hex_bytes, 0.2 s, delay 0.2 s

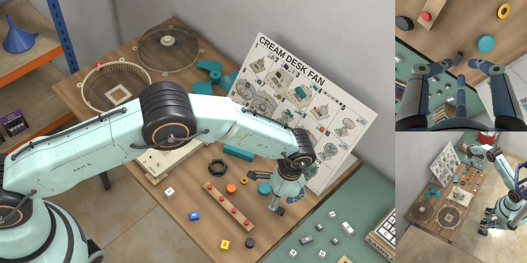R 230 1103 558, 0 100 0, 57 0 82, 33, tips 0 -27 147, 21 12 147, -21 12 147. Base. Camera 1168, 0 81 58, 100 0 0

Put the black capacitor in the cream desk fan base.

800800800800800800EAC8008567D47787BA7C18947B67C1800800800
